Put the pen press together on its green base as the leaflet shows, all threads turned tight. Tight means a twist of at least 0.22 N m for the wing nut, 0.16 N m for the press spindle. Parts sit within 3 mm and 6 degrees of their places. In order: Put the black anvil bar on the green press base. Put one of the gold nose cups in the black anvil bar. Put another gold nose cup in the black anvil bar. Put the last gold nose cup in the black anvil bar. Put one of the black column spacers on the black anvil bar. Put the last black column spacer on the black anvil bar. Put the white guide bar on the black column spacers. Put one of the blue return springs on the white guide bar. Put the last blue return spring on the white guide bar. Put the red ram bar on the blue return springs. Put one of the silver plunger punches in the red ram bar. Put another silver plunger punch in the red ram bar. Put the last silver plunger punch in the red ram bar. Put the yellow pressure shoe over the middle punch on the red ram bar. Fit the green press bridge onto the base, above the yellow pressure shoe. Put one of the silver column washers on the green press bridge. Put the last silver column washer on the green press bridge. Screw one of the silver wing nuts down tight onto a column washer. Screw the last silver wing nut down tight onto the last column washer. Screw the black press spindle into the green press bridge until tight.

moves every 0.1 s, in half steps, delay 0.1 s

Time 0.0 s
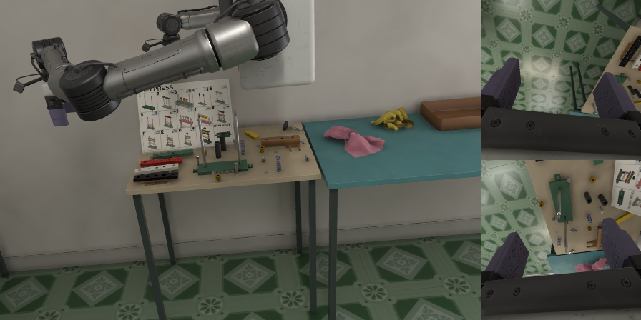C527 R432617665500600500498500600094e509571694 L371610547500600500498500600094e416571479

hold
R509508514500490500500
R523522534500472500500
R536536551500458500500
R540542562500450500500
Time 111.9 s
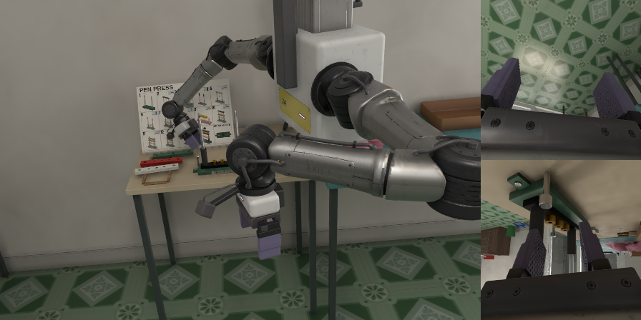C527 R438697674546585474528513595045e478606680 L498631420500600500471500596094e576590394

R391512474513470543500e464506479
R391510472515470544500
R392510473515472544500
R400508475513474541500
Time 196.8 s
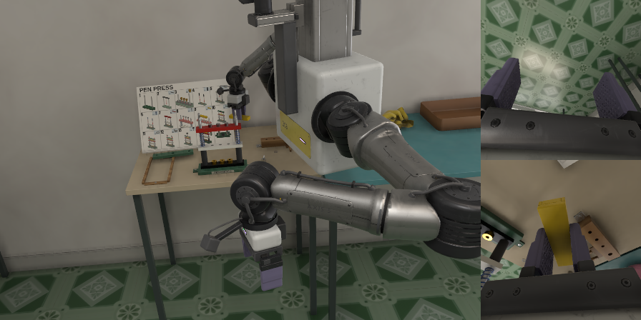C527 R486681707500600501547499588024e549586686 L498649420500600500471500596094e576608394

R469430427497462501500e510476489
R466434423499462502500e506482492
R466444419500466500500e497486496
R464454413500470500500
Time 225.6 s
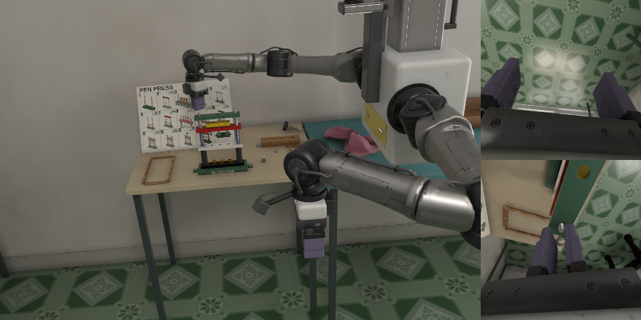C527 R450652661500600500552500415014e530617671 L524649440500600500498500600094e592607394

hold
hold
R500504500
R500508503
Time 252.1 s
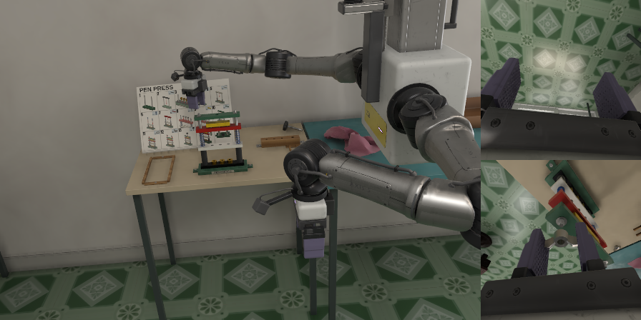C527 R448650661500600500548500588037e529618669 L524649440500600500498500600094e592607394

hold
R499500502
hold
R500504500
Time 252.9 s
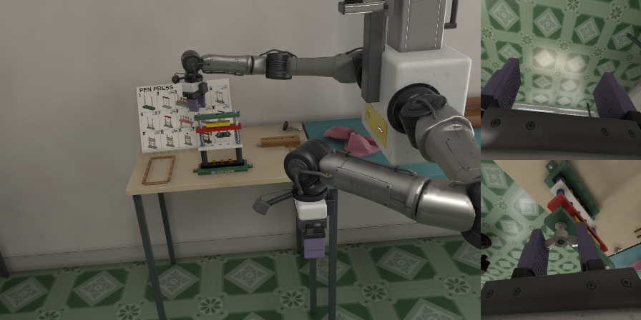C527 R449652661500600500548500588037e529619669 L524649440500600500498500600094e592607394

R500510500
R500510500
R500508500
R500508500
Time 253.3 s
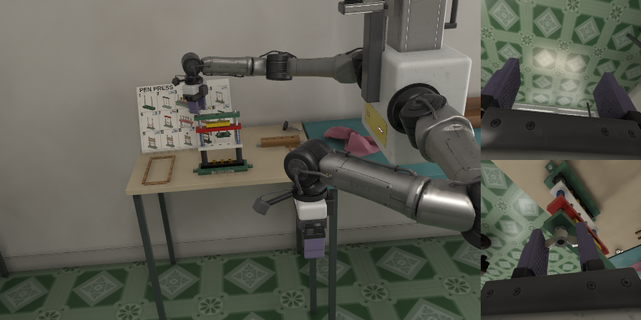C527 R449654661500600500548500588037e529620669 L524649440500600500498500600094e592607394

R500512500
R500500500
hold
hold
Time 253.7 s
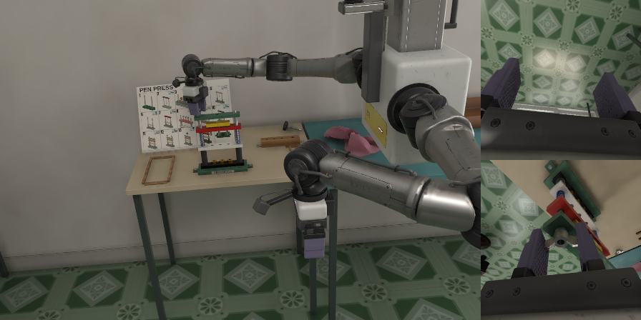C527 R449655661500600500548500588037e529620669 L524649440500600500498500600094e592607394

hold
hold
hold
hold
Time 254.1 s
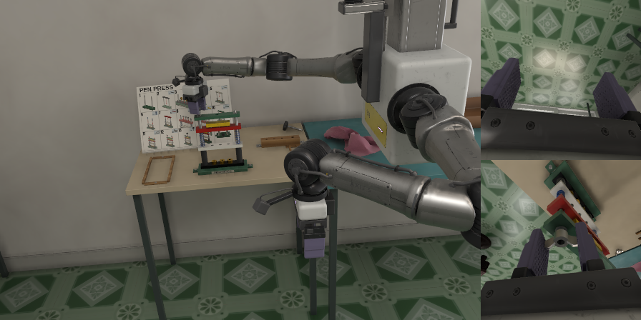C527 R449654661500600500548500588037e529620669 L524649440500600500498500600094e592607394

R500502500
R500504500
R500506500
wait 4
R500502500
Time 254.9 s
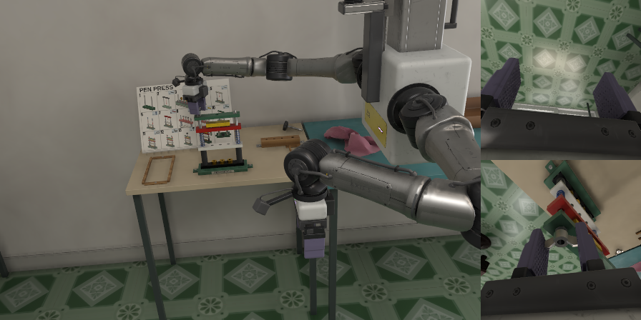C527 R449655661500600500548500588037e529620669 L524649440500600500498500600094e592607394

R500502500
R500504500
R500506500
hold
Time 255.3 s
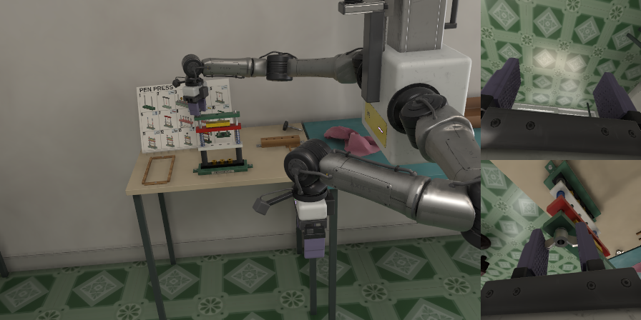C527 R449655661500600500548500588037e529620669 L524649440500600500498500600094e592607394

R500508500
hold
hold
R503506500498500499500
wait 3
R501506499
hold
R500508500
R502508501
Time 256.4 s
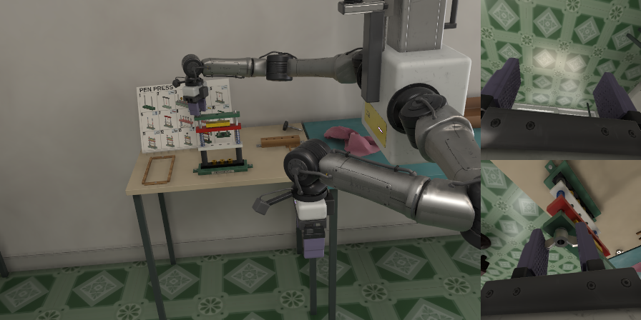C527 R449655661501600500548500588037e529620669 L524649440500600500498500600094e592607394

R503506503
R504506501
hold
hold
R504506498
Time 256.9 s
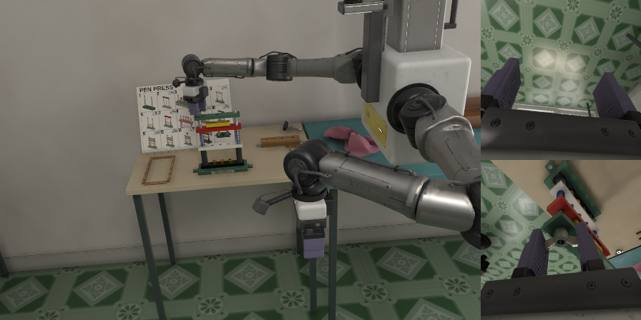C527 R449655661500600500548500588037e529620669 L524649440500600500498500600094e592607394

R505508497
hold
R503508497
hold
R502508494
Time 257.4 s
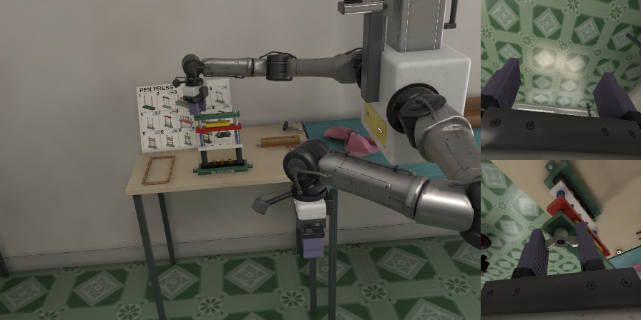C527 R449655661500600500548500588037e529620669 L524649441500600500498500600094e592607394

R501508496
R500508497
R498508499
hold
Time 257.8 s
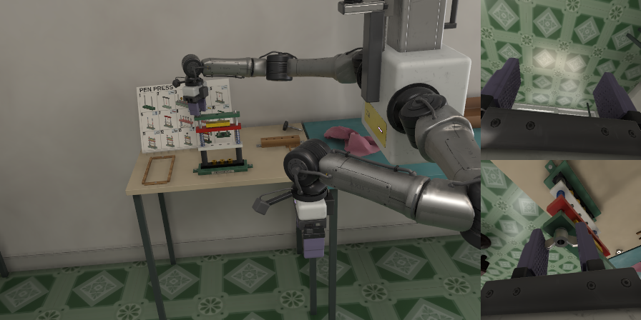C527 R449655661501600500548500588037e529620669 L524649441500600500498500600094e592607394

R498506499
R499506502
R497506503
R499506504
R500504503
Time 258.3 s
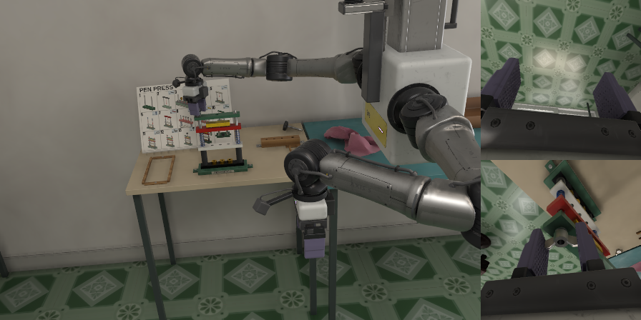C527 R449655661501600499548500588037e529620669 L524649440500600500498500600094e592607394

R500504506
R502504507
R503504505
R506506505
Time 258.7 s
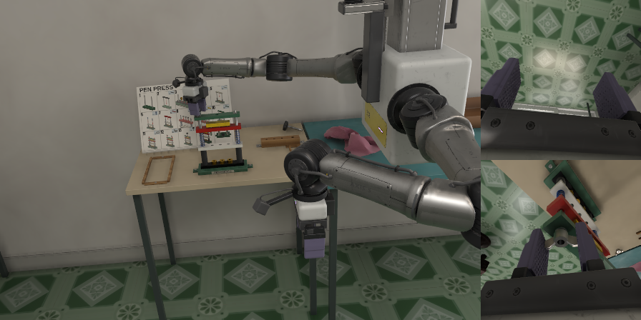C527 R449655661501600499548500588037e529620669 L524649440500600500498500600094e592607394

hold
R507506504
R509506502
R511506502
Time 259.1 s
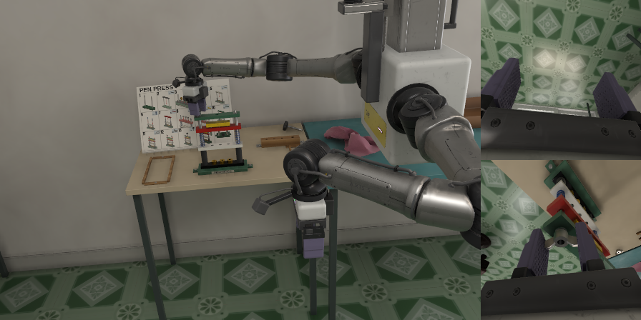C527 R449655661500600499548500588037e529620669 L524649440500600500498500600094e592607394

R504502501
hold
hold
hold
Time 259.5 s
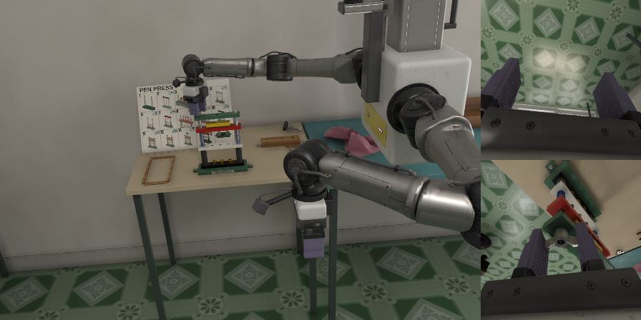C527 R449655661500600499548500588037e529620669 L524649440500600500498500600094e592607394

hold
R504502501501548498500
R504502501501598498500
R504502501500620497500
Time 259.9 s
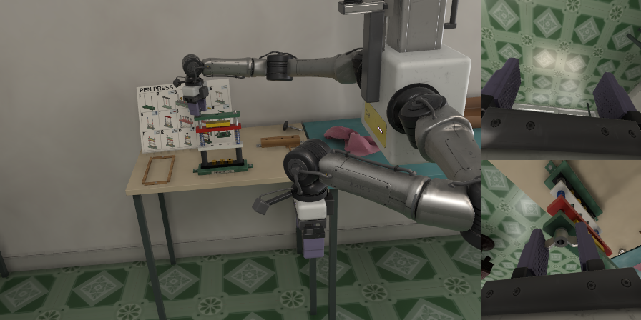C527 R449655661500600500567500575037e529621669 L524649440500600500498500600094e592607394

R504502501500622497500
R504502501501622498500
R503502500501622498500
R503502500501622498500
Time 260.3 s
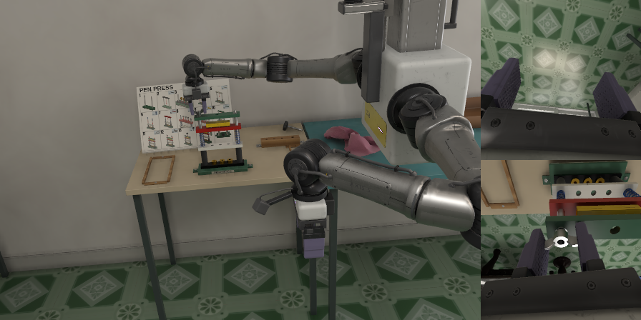C527 R449655661500600499600500496037e529622669 L524649440500600500498500600094e592607394

R502502501500622497500
R502502501500620497500
R502500501501620498500
R502500501501620498500
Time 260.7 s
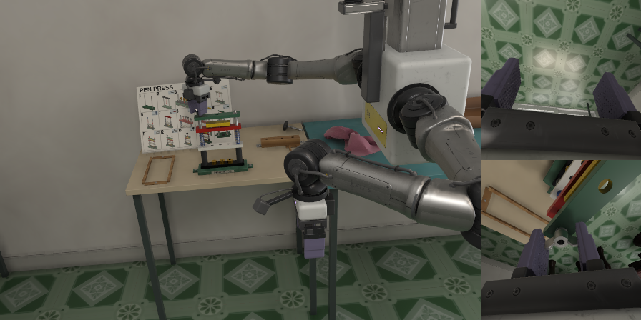C527 R449655661500600499560500420037e529624668 L524649440500600500498500600094e592607394

R501500501500620497500e497516492
R501500501500622497500
R500500503501622499500
R500500503501620499500
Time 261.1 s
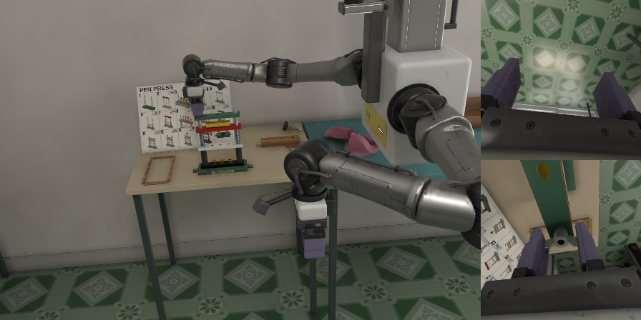C527 R449655661500600499476499403037e529626667 L524649440500600500498500600094e592607394

R500500503501620499500
R500500503501622499500
R500500503501622499500
R502500504501620499500
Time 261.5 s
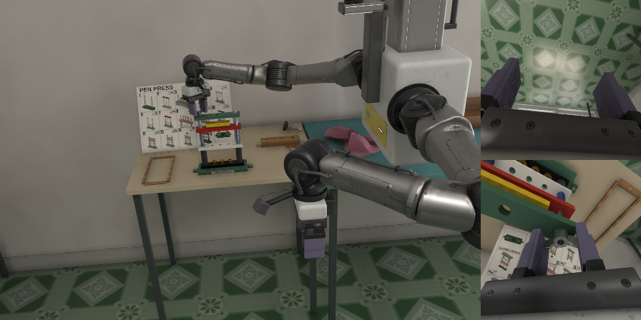C527 R449655660500600499410500457037e528628666 L524649440500600500498500600094e592607394

R502500504501620499500e499502499
R502500504503620497500
R502500504501622496500
R502500504500622497500
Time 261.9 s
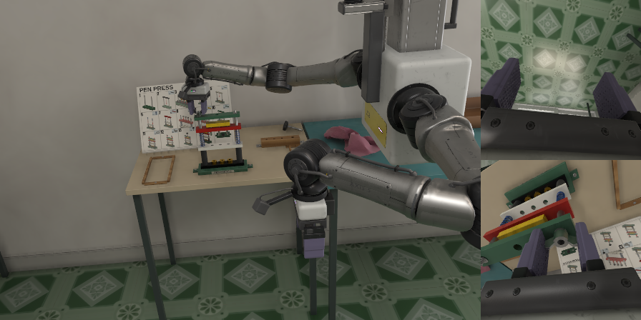C527 R449655660500600500409500541037e528630665 L524649440500600500498500600094e592607394

R503502503500612497510
R503502503500570497509
R503502503500528497500
hold
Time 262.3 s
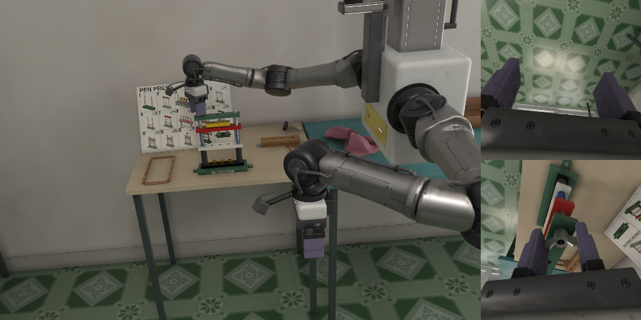C527 R449655661500600500451500587037e528631664 L524649440500600500498500600094e592607394

hold
hold
R498498499500490500500
R498498499499452502500
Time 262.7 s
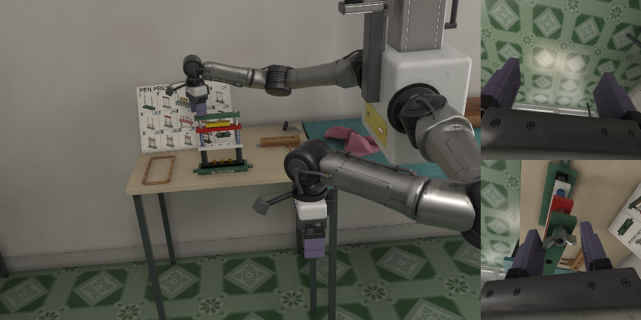C527 R449656661501600499454501589046e528631664 L524649440500600500498500600094e592607394

R500498500499410502500
R502500501500386500500
R502500501500382500500
R500500500499384502500
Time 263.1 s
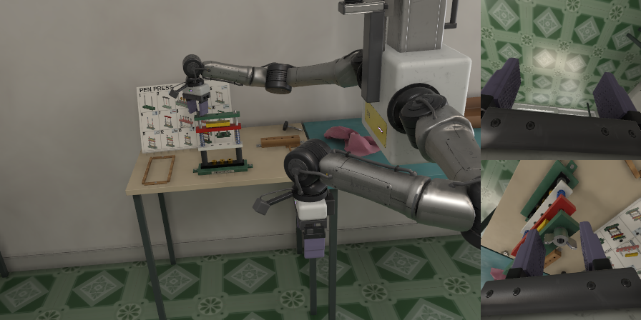C527 R449655661501600500414501551046e528629665 L524649440500600500498500600094e592607394

R500500500499384502500
R500500500500384500500
R500500500500382500500
R500500500499382502500
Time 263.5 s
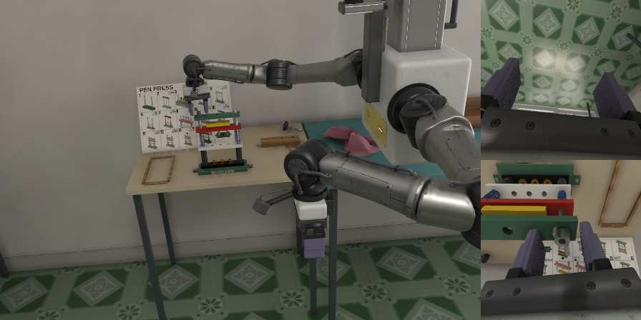C527 R449655661501600500409500458046e529626667 L524649440500600500498500600094e592607394

R500500500499384501500
R500500500500384500500
R498500499500382500500
R500500500499382502500
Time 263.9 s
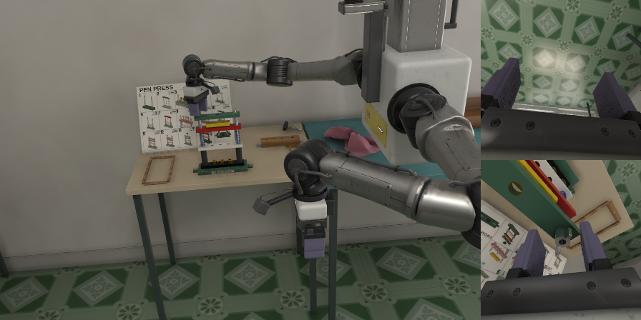C527 R449655661500600500462500408046e529624668 L524649440500600500498500600094e592607394

R501500501497384500500
R501498501500384500500
R500500500500384500500
R498500499499384502500
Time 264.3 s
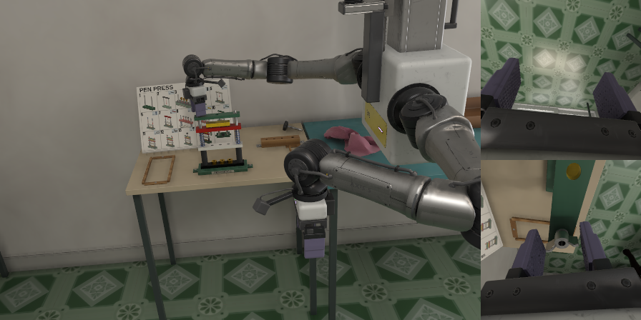C527 R449655661500600500554500416046e529622669 L524649440500600500498500600094e592607394

R500500500499384502500
R500500500500384500500
R500500500500382500500
R498500499498382499500
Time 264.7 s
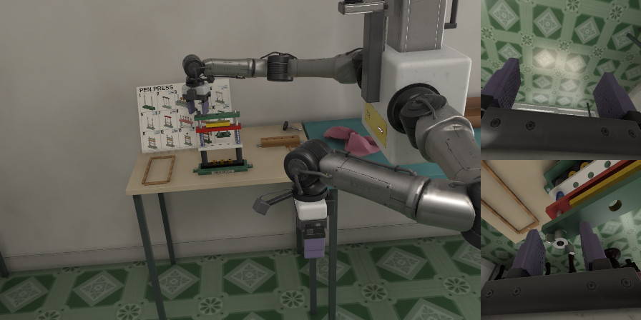C527 R449655661500600500597500475046e530621670 L524649440500600500498500600094e592607394

R500500500500392500460
R500500500499430502460
R500500500500474500460
R500500500500496500500
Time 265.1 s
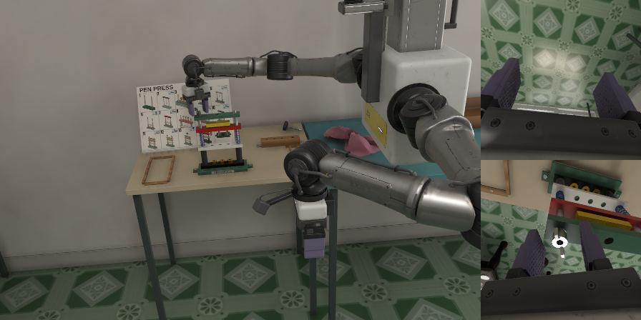C527 R449656661500600500589500546046e530620670 L524649440500600500498500600094e592607394

R500500500500500500463
hold
hold
hold
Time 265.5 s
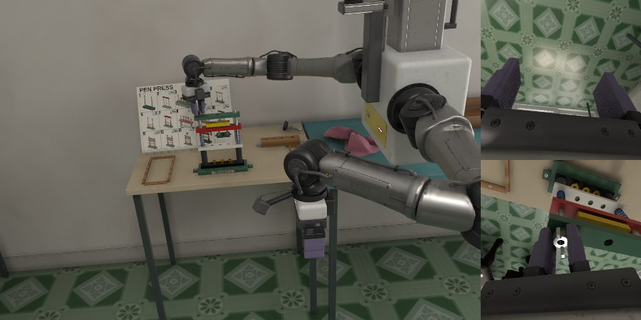C527 R449656661500600499588500547017e530619670 L524649440500600500498500600094e592607394

hold
hold
R501500501501548499500
R501500501501596499500
R501500501501616499500e501514496
